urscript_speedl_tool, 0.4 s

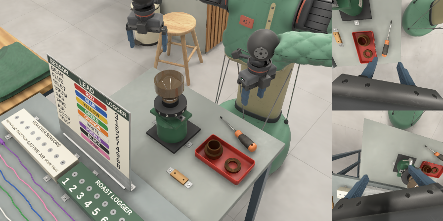R -100 682 965, 0 100 -1, 96 0 -28, 110. L 242 767 771, 0 100 0, 87 0 49, 54. Camera 989, -4 72 69, 100 5 0

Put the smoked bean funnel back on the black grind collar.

speedl(in_tool([0.094, -0.082, 0.009, 0.00, 0.00, 0.00]), a=5) # right
rq_move(1) # right
speedl(in_tool([0.003, -0.001, -0.001, 0.00, 0.00, 0.00]), a=5) # left
rq_move(130) # left
